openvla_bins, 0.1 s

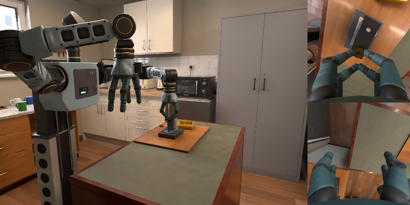R -85 2 622, 1 98 18, 27 -17 95, 112, tips 19 -66 131, 19 66 131, -19 66 131, -19 -66 131. L 82 78 1078, 1 98 17, 99 1 -11, 16, tips 19 16 130, 19 -17 130, -19 -5 126, -19 5 126. Base. Camera 1253, -1 -98 -18

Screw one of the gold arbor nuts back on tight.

128 128 128 128 128 128 255 128 128 128 128 128 128 128 128 128 128 128 128 126 128 129 129 170 135 4 128 128 128 128 128 128 128 128 128 128 128 128 128 128 128
